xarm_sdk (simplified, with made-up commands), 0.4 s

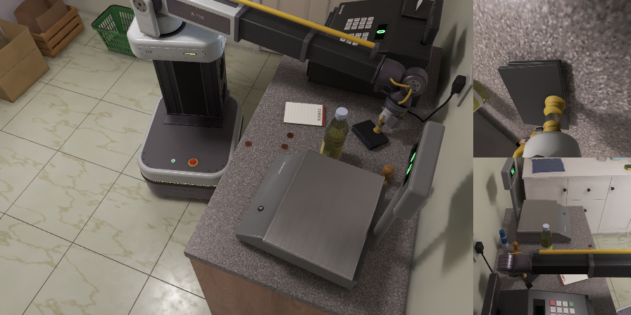R 401 743 8, 22 -33 -92, -54 74 -39, 0. Camera 1181 447 918, -57 -11 -81, -13 99 -4
arm.set_servo_cartesian([400.9, 743.3, 8.4, -156.8, -0.8, -144.0])
arm.set_gripper_position(0)

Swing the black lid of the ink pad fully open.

arm.set_servo_cartesian([406.5, 733.3, -6.7, -154.3, -1.5, -144.5])
